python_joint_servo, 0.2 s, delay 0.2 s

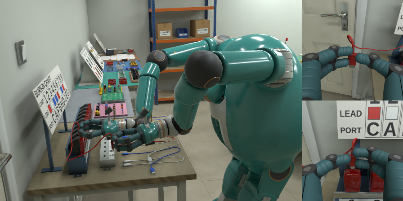R joints 101 9 -125 69 8 -77 -133, 673 39 161, 100 1 2, 1 -100 5, 4, tips 0 -12 129, 12 8 130, -12 11 131. L joints 100 56 -125 125 -8 -94 -135, 547 234 190, 98 15 -12, 15 -99 -2, 7, tips 0 13 131, 12 -8 133, -12 -13 132. Torso joints 480. Base. Camera 521 1140 587, -11 -95 -29, -99 12 -4
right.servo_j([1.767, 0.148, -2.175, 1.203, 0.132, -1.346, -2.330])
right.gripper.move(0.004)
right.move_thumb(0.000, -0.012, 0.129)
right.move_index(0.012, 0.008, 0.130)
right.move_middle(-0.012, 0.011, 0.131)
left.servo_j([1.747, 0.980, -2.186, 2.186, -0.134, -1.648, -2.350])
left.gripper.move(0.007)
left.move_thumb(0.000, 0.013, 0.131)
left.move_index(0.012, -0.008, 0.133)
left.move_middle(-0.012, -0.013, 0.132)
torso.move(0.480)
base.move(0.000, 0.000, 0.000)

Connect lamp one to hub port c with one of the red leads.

right.servo_j([1.758, 0.143, -2.177, 1.192, 0.129, -1.344, -2.328])
right.gripper.move(0.000)
right.move_thumb(0.000, 0.001, 0.121)
right.move_index(0.012, -0.001, 0.124)
right.move_middle(-0.012, -0.001, 0.124)
left.gripper.move(0.000)
left.move_thumb(0.000, 0.001, 0.123)
left.move_index(0.012, 0.003, 0.126)
left.move_middle(-0.012, -0.002, 0.126)
